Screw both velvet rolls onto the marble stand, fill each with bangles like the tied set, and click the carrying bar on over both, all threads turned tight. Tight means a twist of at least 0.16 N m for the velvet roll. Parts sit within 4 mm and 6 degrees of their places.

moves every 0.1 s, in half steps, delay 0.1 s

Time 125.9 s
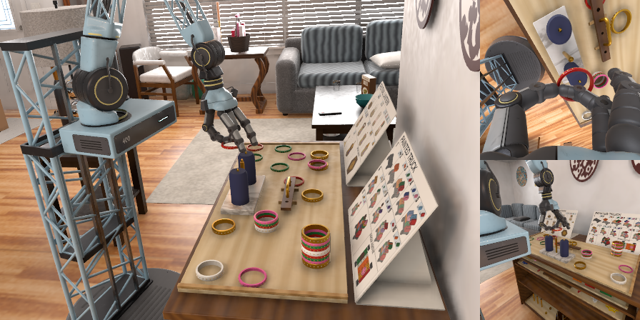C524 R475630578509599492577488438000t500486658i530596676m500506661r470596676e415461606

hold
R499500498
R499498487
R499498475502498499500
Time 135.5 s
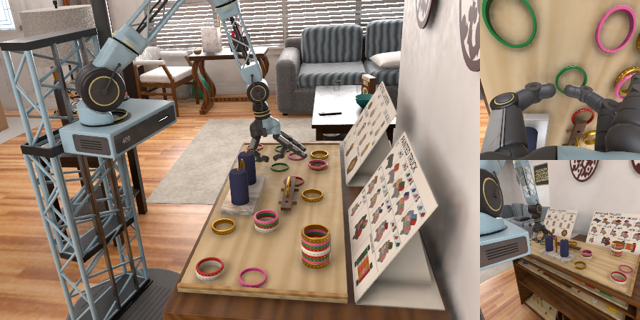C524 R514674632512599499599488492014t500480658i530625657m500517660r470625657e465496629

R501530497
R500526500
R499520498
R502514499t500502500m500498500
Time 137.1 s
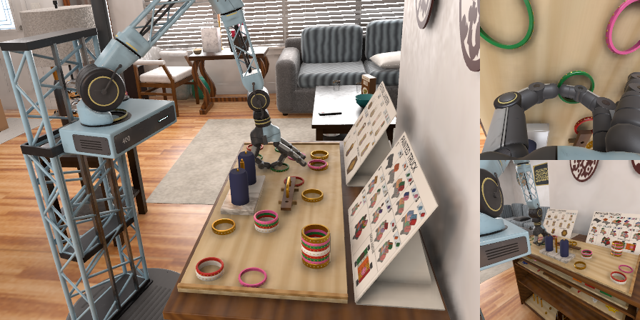C524 R515680631512599499599488492000t500486658i530619661m500508660r470621660e469501629

R511466498500496500500t500504498i500496503m500494497r500494505
R535458493500486500500t500505498i500495504m500494497r500494505
R564460486500474500500i500492506m500493496r500492505
R590466480498464501500i500492505m500492495r500492505
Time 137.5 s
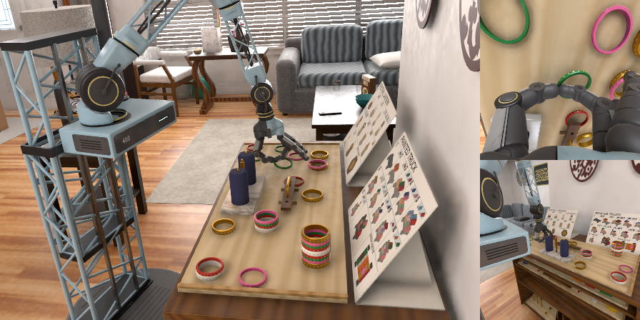C524 R522672630512599500599488502000t500487658i530614665m500507660r470614666e467497625

R604472476500456500500t500506497i500492505m500491494r500492505
R602478477500456500500i500493504m500490494r500493504
R594482478500462500500i500494504m500489493r500494504e533520450
R577490485502470499500t500507496m500488493e530522464
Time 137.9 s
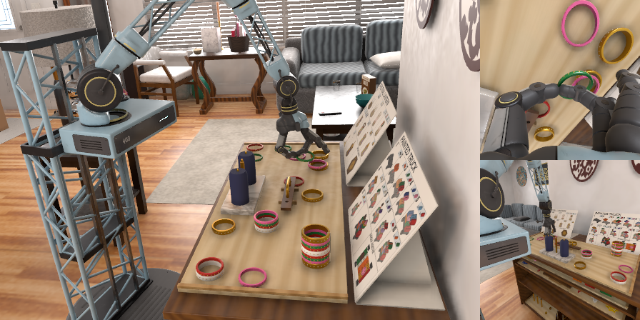C524 R543667625511599504594489532000t500487658i530605671m500507660r470605671e474500614

R560496488501478497500i500498501r500499501e524522470
R536506490501488497500t500508495m500487492
R517510497t500509495m500486492
R505508501500500500500i500499500m500486491r500499500
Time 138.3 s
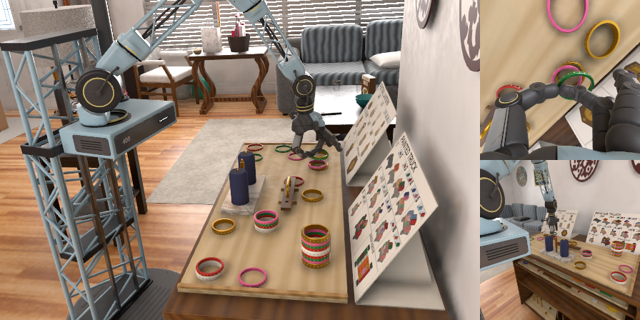C524 R552668623511599505590488542000t500487658i530603672m500507660r470604672e478504609

R500504500500500500500
Rt500510494i500498501m500484490r500498501
Rt500511493i500498501m500483489r500497501
R497500499i500497502r500497502
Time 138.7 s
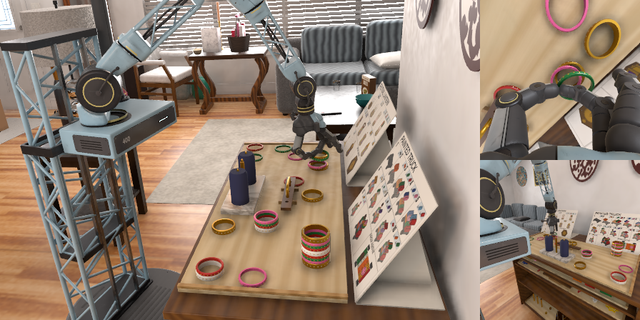C524 R552668623511599505590488542000t500487658i530601673m500507660r470602673e478504609

R491508493t500512492i500497502m500482488r500496502
R485518486i500496502m500481488r500497502
R487522489i500496502r500496502
R495518496
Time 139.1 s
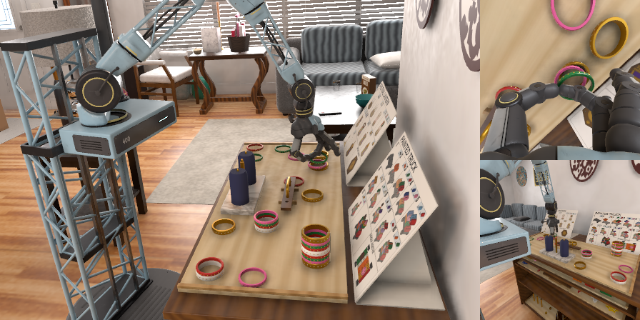C524 R550671621511599505590488542000t500487658i530597675m500506660r470597675e479505608

R500512500
R500508500t500510494m500485491
R500504500t500503498m500495497r500501500
R500502500t500499500i500501500m500501500
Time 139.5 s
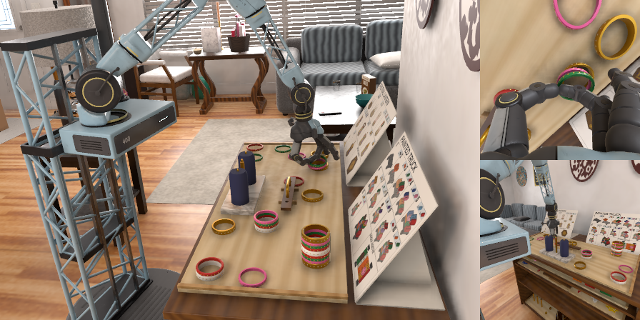C524 R550673621511599505590488542000t500487659i530596676m500506661r470596676e480506608

R500502500
Rt500497500i500513493m500506500r500512493
Rt500494500i500517490m500508500r500517490
Rt500493499i500520487m500509499r500516490
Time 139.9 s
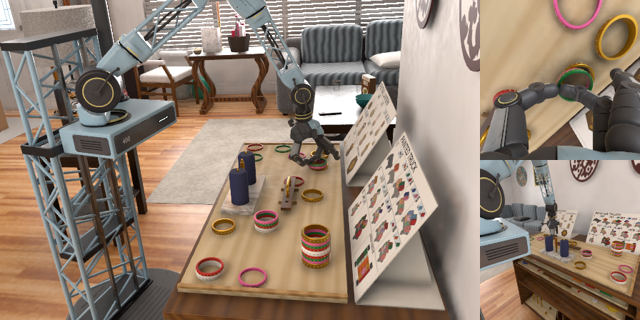C524 R550674622511599505590488542004t500484658i530606671m500511661r470606671e480507608

Rt500495499i500515489r500516489
Rt500498500i500511491r500512491
Ri500507494r500509493
Ri500505496
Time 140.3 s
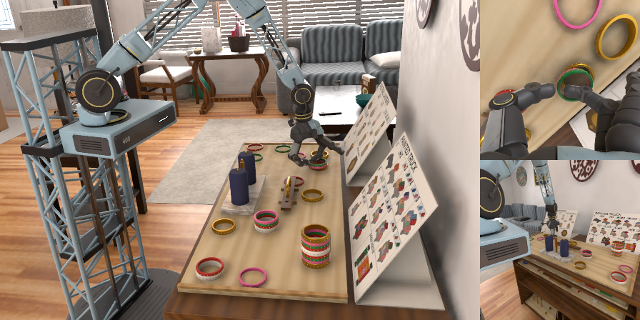C524 R550674622511599505590488542014t500480658i530622659m500517660r470623659e480507608

R500496500t500501500r500502498
R500486500
R496476505r500502498
R486478527500504500500r500503497
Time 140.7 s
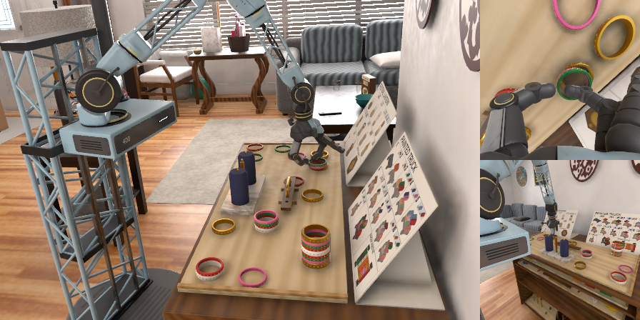C524 R549671622511599505590488542014t500480658i530625657m500517660r470622659e479505608

R471490554500508500500
R458504575500512500500
R454510583500514500500
R455510582500514500500
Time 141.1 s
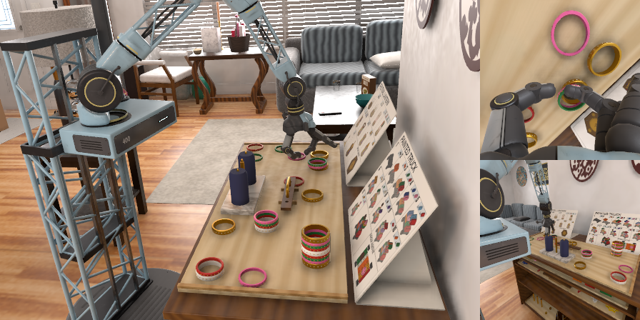C524 R542671636512599505593487535014t500480658i530625657m500517660r470622659e474503620

R460510574500514500500
R468508560500510500500
R474506547500506500500
R483504531500504500500
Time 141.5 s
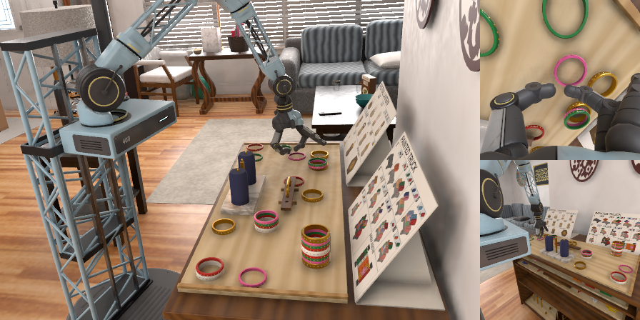C524 R535673650512599504595487527014t500480658i530625657m500517660r470622659e470503632

R490504518
R495502507
hold
hold
R500512500
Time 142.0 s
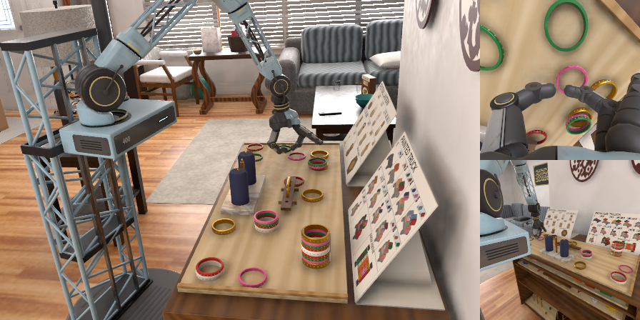C524 R534673652512599503596487526014t500480658i530625657m500517660r470622659e469504634

R502524499
R502530499
R502526499500502500500
R499520498
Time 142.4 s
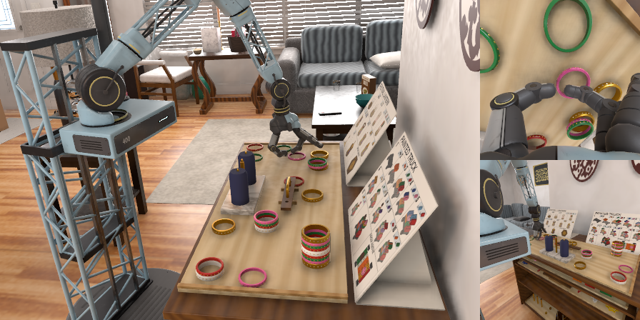C524 R534678652512599503596487526014t500480658i530625657m500517660r470622659e472508635

R499514498500500500500t500502500m500499500r500502498
R500508500t500505500m500495500
hold
R503504501m500495500r500503497
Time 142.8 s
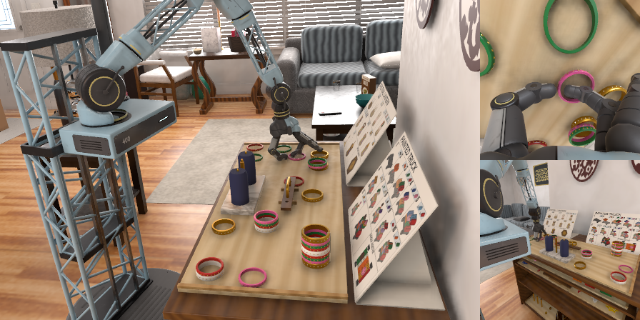C524 R533680652512599503596488526009t500483657i530625657m500515660r470621660e473509635

Rt500503500m500495500
Rt500503500m500495500
Rm500495500
Rt500503501m500499500
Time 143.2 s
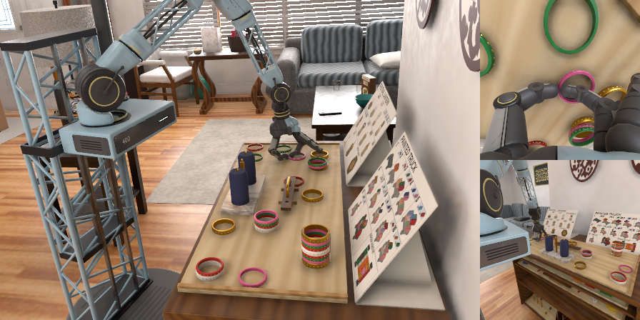C524 R534680652512599503596488526001t500485657i530625657m500509660r470621661e473509635

Rt500501499i500498502m500496497r500503497
R502502499t500501499i500496504r500501499
R502496499t500502499m500495497
R502488499r500501499
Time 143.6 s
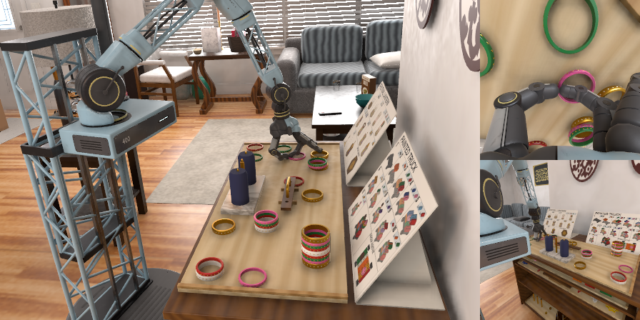C524 R534680652512599503596488526000t500486657i530623659m500508659r470619662e473509635

R502476499t500503499i500498502r500501499
R504464500500498500500i500498502m500495498r500500499
R523452496500488500500t500504498i500497502r500500499
R545450490500478500500i500496503m500494497r500499500
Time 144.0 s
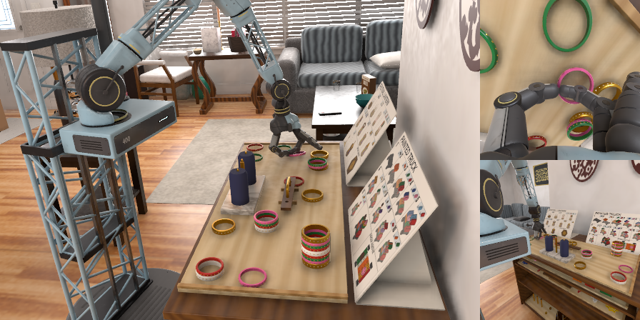C524 R535675652512599503595488528000t500486657i530620661m500507659r470616665e470505633

R567468484500468500500t500504498i500495504m500493496r500499501
R578490482500464500500t500505498i500492506m500492496r500499500
R574502484500468500500m500491495
R560504488500476500500t500506497i500496503m500490494e533528474
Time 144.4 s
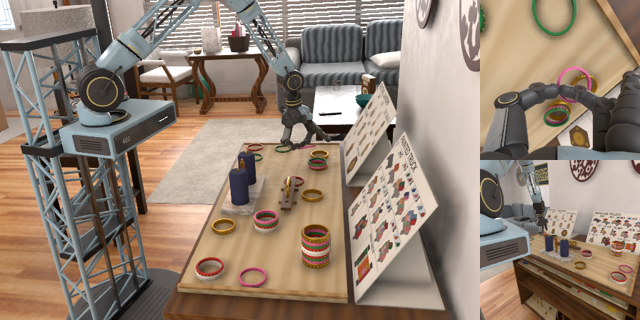C524 R549669649511599506586488549000t500487657i530613667m500507660r470611668e477508623

R537502492500486500500t500507497i500498501m500489494r500495503
R521502497500494500500t500507496m500489493r500493504
R510502497502498499500t500508496m500488493r500493504
Rt500509495i500498501m500487492r500495503
